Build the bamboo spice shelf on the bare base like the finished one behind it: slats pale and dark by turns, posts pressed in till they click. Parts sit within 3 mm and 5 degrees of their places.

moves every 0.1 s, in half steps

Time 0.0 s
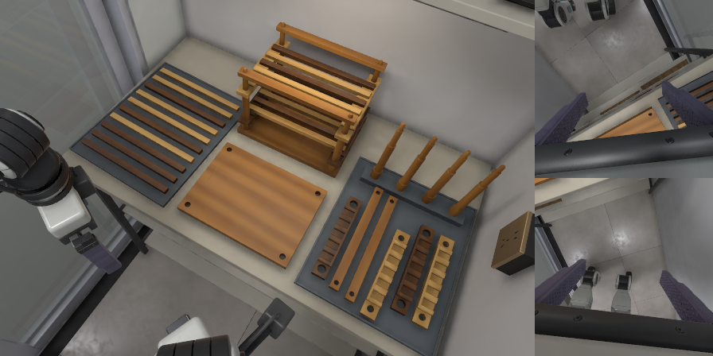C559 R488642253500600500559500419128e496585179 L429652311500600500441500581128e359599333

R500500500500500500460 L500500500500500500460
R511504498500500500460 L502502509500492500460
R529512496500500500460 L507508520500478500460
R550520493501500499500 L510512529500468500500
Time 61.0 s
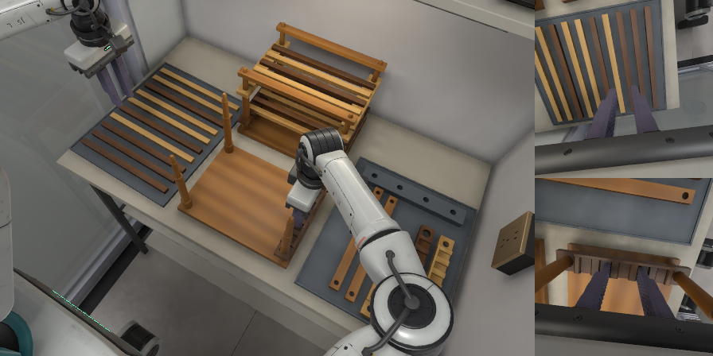C559 R524694343500600500452500412046e543611272 L418666402500600500447500415024e358604357

hold
hold
R500502500500500500510
R500502500500500500507
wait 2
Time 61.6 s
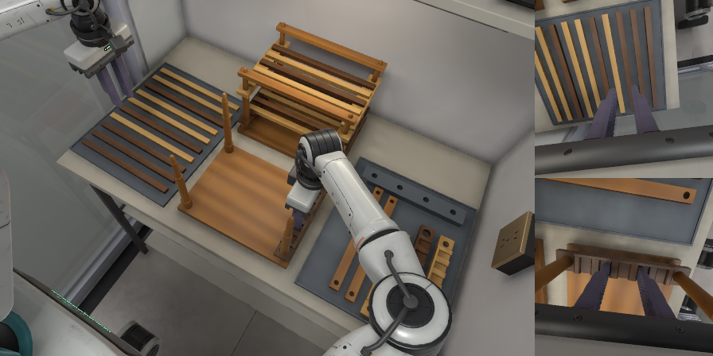C559 R524695343500600500452500412056e543611272 L418666402500600500447500415024e358604357

hold
hold
hold
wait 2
R500478500
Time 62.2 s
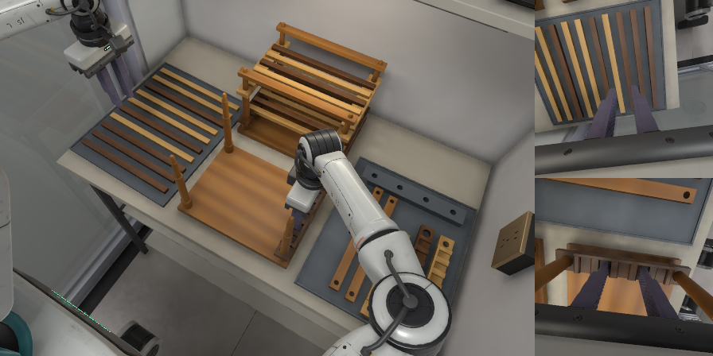C559 R524695343500600500452500412053e543611272 L418666402500600500447500415024e358604357

R500452500
R501432499
R507434496
R538466485
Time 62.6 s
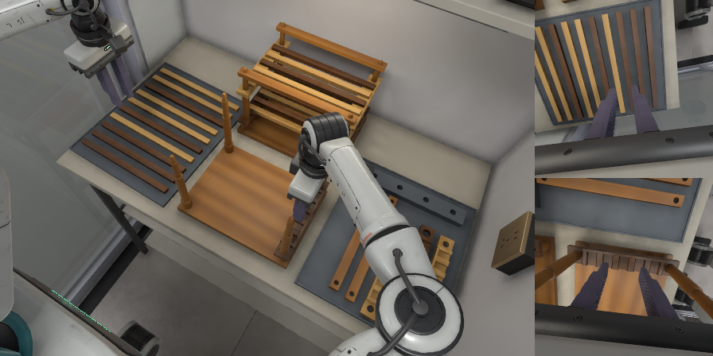C559 R525682343500600500452500412053e543606270 L418666402500600500447500415024e358604357

R574504471
R595528463499500499500
R598532463497500497500
R597530461497500497500e522510464
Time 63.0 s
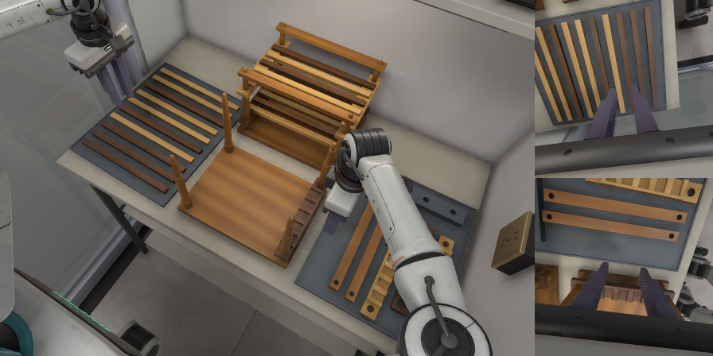C559 R541685336501600500452500412053e549608262 L418666402500600500447500415024e358604357

R597530461499500496500
R601526463499500496500
R601526463
R601524463499500496500
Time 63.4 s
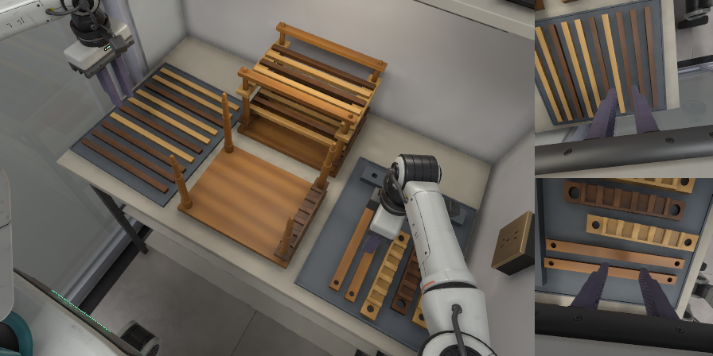C559 R563691328503600498452500412053e553612255 L418666402500600500447500415024e358604357

R598524463499500496500
R594522467499500496500
R587522471
R564520478
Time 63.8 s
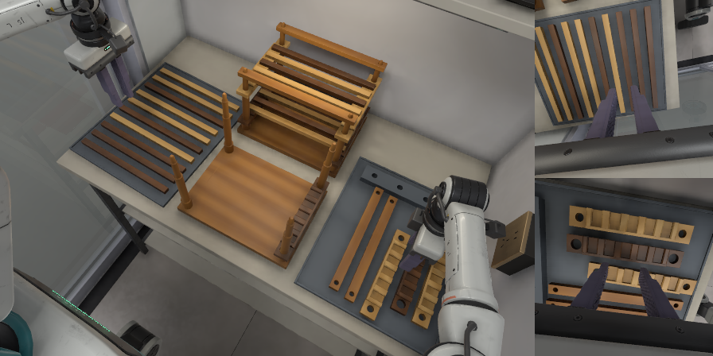C559 R584696320505600497452500412053e554616253 L418666402500600500447500415024e358604357

R539518487
R517510495
R506502500499500499500
hold
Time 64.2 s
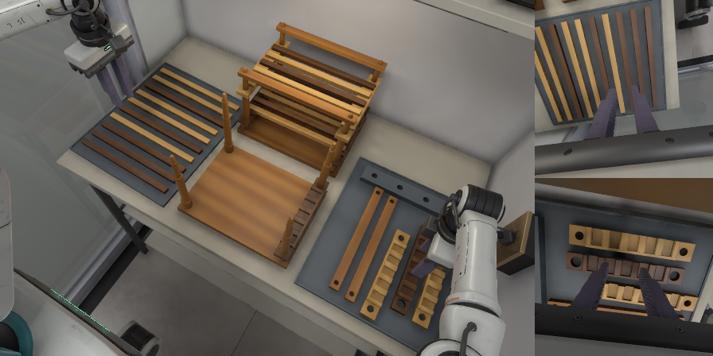C559 R592700318505600497452500412053e554618254 L418666402500600500447500415024e358604357

hold
R496514496500500497500
R493528493
R496532493
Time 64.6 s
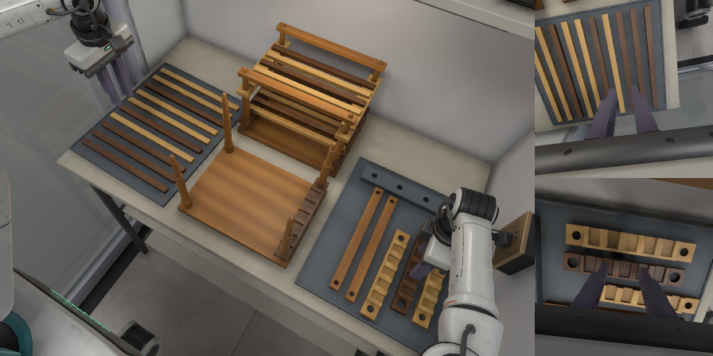C559 R591702317507600497452501412053e554619253 L418666402500600500447500415024e358604357

R500526497
R500514500
hold
hold
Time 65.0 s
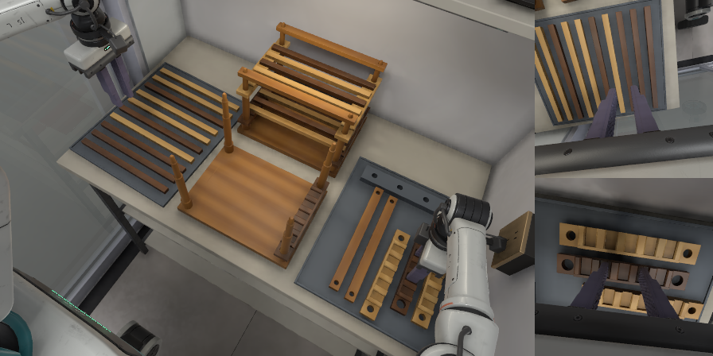C559 R591706317507600497452500412053e554621253 L418666402500600500447500415024e358604357

R500502500500500500460
R500502500500500500460
R500502500500500500460
hold
R500502500500500500490
R500502500500500500490
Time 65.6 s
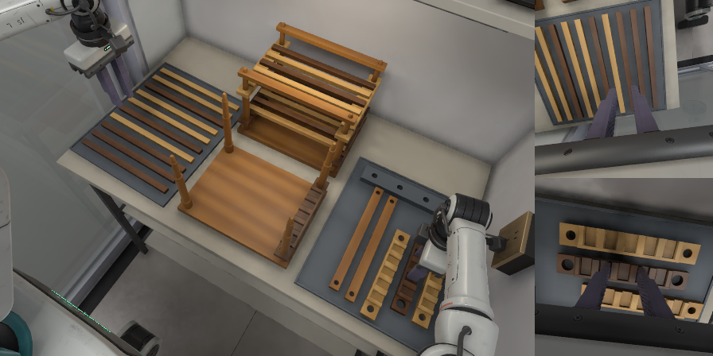C559 R591706317507600497452500412046e554621253 L418666402500600500447500415024e358604357

R500502500500502500490
hold
R500502500500500500500
hold
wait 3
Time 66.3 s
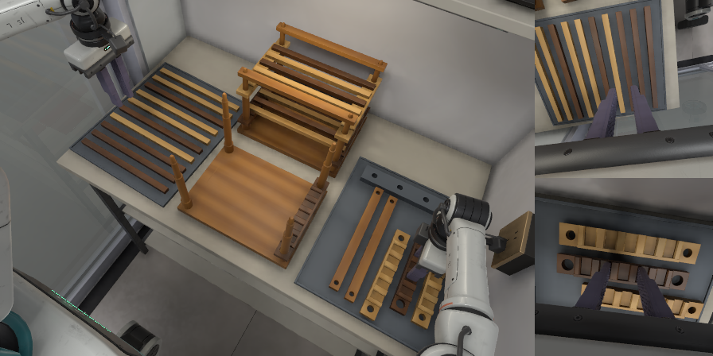C559 R591706317507600497452500412046e554621253 L418666402500600500447500415024e358604357

R501484499 L514518509
R500464500 L529538520
R489450502 L542556532
R473442500500502500500e506464486 L552568540
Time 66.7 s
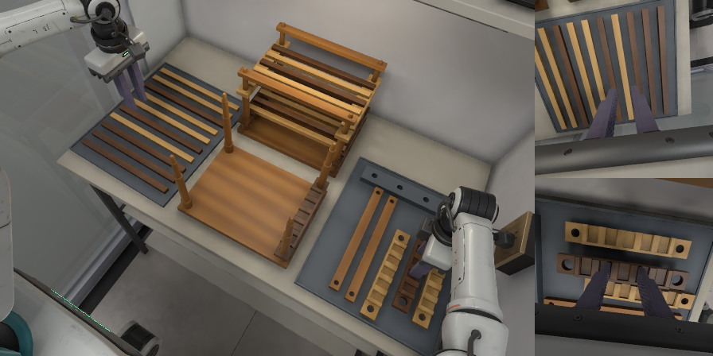C559 R589698317507600497452501412046e555617251 L425675407500600500447500415024e365607359

R456432499e507456478 L553572541
R441426500499504501500e503454476 L550566538
R433424501 L540548529
R429424502499504501500 L525532518
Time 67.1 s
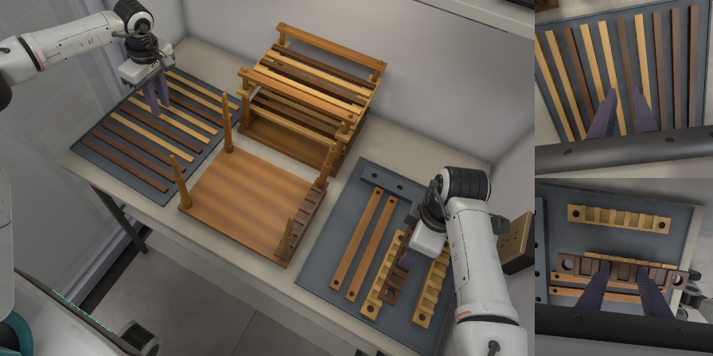C559 R576682317507600497450501414046e556608246 L435688414500600499447499415024e381614361

R428424503 L512516511
R426426505501504501500
R424430509
R423434507499502501500
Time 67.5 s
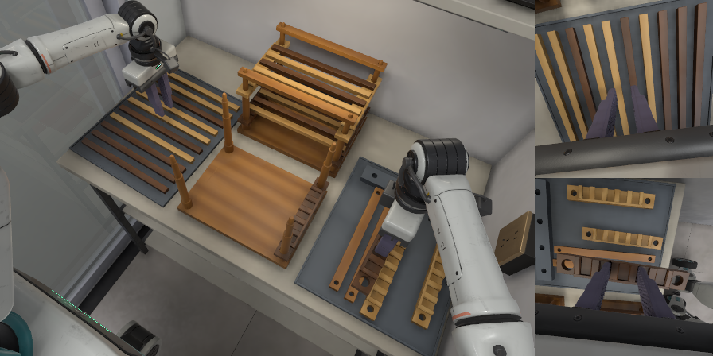C559 R560666318507600497447501415046e555600244 L435689415500600500447500415024e384615361

R420436510499504501500
R417438513
R416444514499502501500
R414448515499504501500e476464527
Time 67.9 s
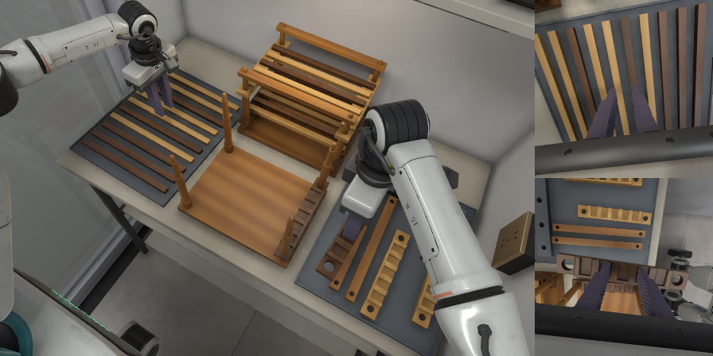C559 R541653320506600496445500416046e551593249 L435689415500600500447500415024e383615361

R411454518e471462531
R408458518500502500500
R406464518500504500500
R407470519
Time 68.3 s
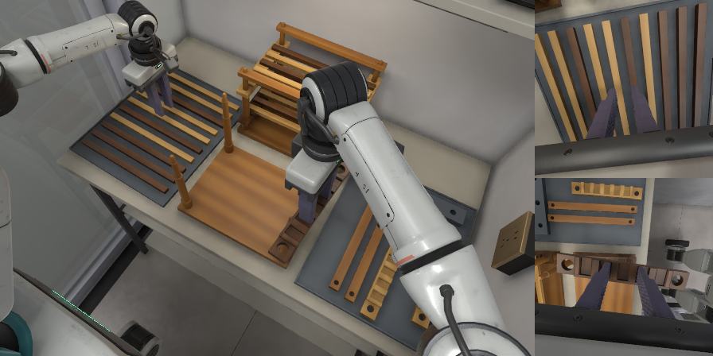C559 R521644324507600496443501418046e544586256 L435689415500600500447500415024e383615361

R410478519501502501500
R417486518501502501500
R438492512
R461494508499502501500
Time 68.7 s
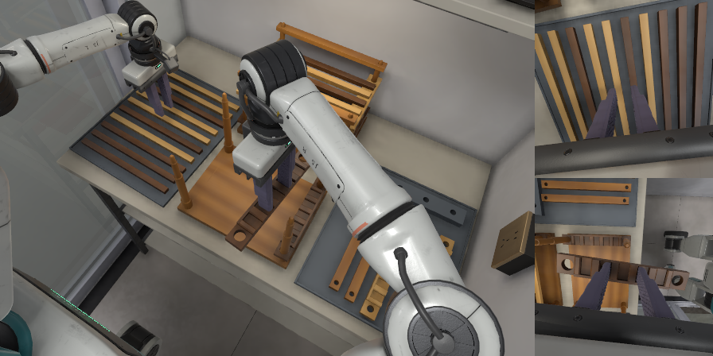C559 R505641328507600496442501419046e537582264 L435689415500600500447500415024e383615361

R483498505
R494500503
R500500500
hold
B501500501
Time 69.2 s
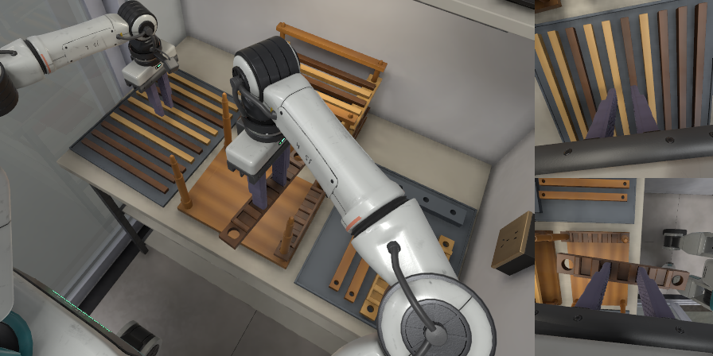C559 R504641328506600496441500419046e536582266 L435689415500600500447500415024e383615361

B509500505
B523500514
R501502504500500500500 B538501523
L498506504 B549501529
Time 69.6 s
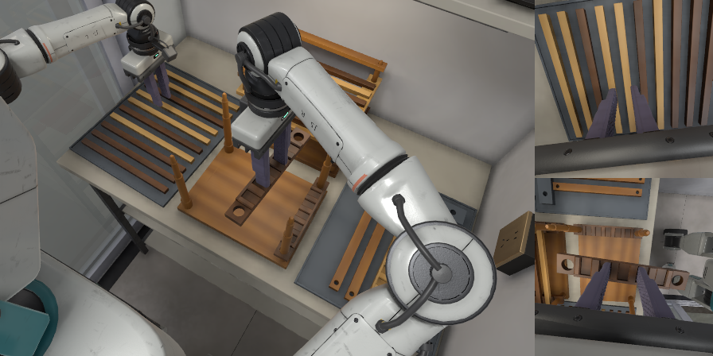C559 R505641342506600497446501416046e539582278 L432689426500600501451501413024e383615367

B554502533
B553502533
L500498500 B547501529
B536500522
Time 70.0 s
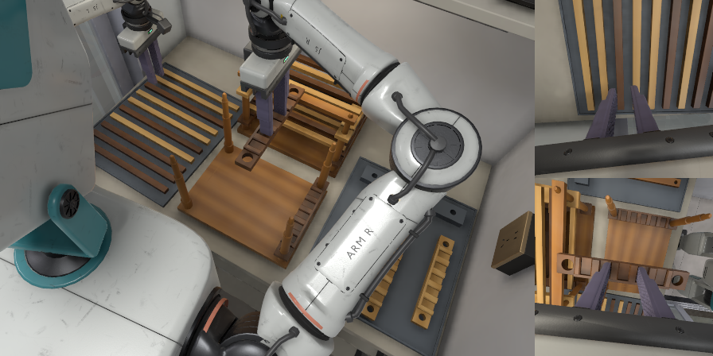C559 R505641370507600496454500411046e546582309 L425690446500600500460500408024e381615383

B521500513
L502496496
hold
L500498497
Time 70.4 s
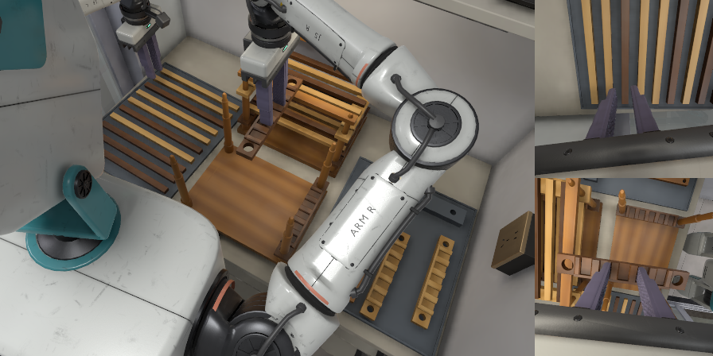C559 R505641373507600497455500411046e547582317 L424689448500600500461500408024e381615387

hold
hold
hold
hold
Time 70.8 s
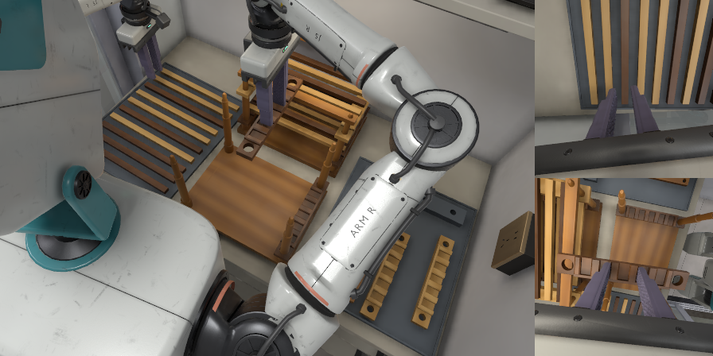C559 R505641373507600497455500411046e547582317 L424689448500600500461500408024e381615386

R480498502
R456496505500502500500
R429498505
R413502505500502500500
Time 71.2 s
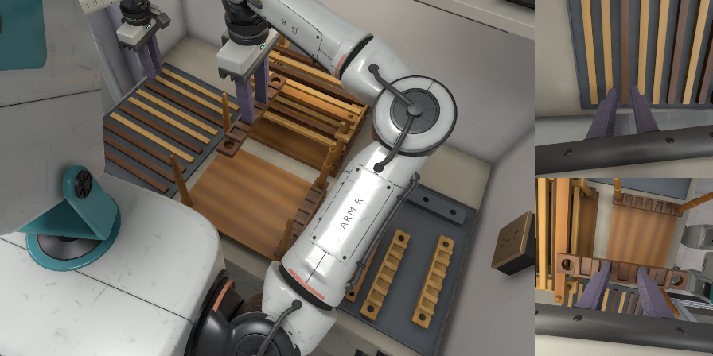C559 R494640374507600497454500411046e541581320 L424689448500600500461500408024e381615386

R406506503
R404510503501502501500
R409514501
R422516500
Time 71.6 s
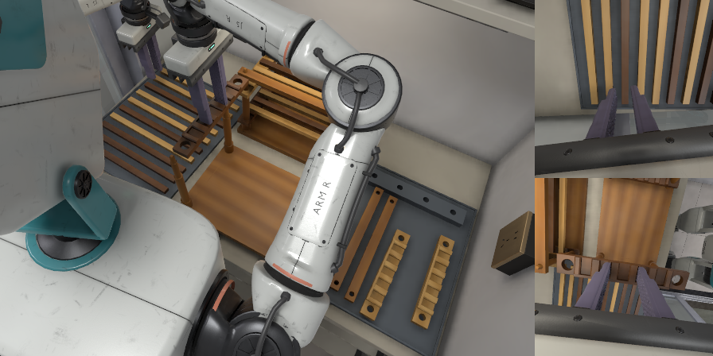C559 R473643374507600497453500412046e528580328 L424689448500600500461500408024e381615386

R445516501e460498515
R467514502
R484508501
hold
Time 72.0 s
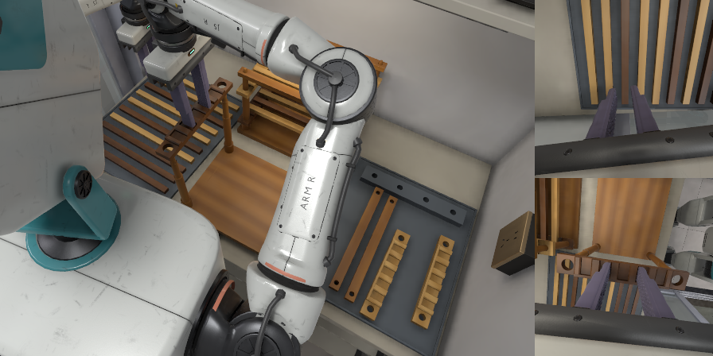C559 R467645375506600497453500412046e522580330 L424689448500600500461500408024e381615386

hold
hold
R504514496
R506530495499502499500
R506546497
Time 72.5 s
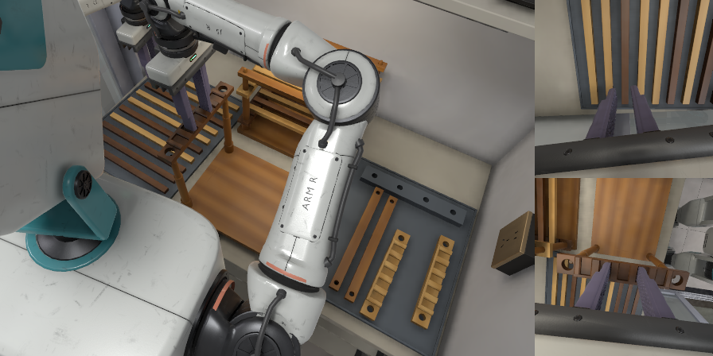C559 R468649374507600497452500412046e523582331 L424689448500600500461500408024e381615386

R501556501500500500500
R500562500
R500562500
R500550500
